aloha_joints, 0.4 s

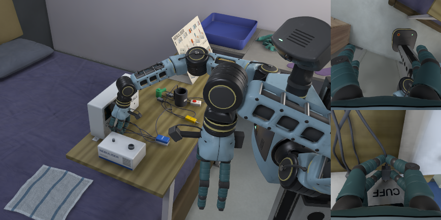R joints 93 29 -115 56 104 -63 -45, 633 -250 50, 16 3 -99, 35 93 9, 0, tips 19 -5 131, 19 4 131, -19 14 131, -19 -14 131. L joints 16 139 11 101 -36 104 -74, 318 351 437, 0 0 -100, 0 -100 0, 112, tips 19 66 131, 19 -66 131, -19 -66 131, -19 66 131. Torso joints 683. Base. Camera 404 812 932, 2 -81 -58, -100 -6 4
[0.283, 2.421, 0.191, 1.766, -0.627, 1.821, -1.290, 1.00, 0.019, 0.066, 0.131, 0.019, -0.066, 0.131, -0.019, -0.066, 0.131, -0.019, 0.066, 0.131, 1.622, 0.514, -2.012, 0.976, 1.814, -1.097, -0.779, 0.00, 0.019, -0.005, 0.131, 0.019, 0.004, 0.131, -0.019, 0.014, 0.131, -0.019, -0.014, 0.131, 0.683, 0.000, 0.000, 0.000]

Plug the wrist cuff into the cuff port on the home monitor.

[0.277, 2.422, 0.193, 1.763, -0.627, 1.820, -1.292, 1.00, 0.019, 0.066, 0.131, 0.019, -0.066, 0.131, -0.019, -0.066, 0.131, -0.019, 0.066, 0.131, 1.595, 0.475, -1.993, 0.874, 1.829, -1.107, -0.837, 0.00, 0.019, 0.026, 0.108, 0.019, -0.039, 0.092, -0.019, -0.031, 0.096, -0.019, 0.031, 0.095, 0.683, 0.000, 0.000, 0.000]
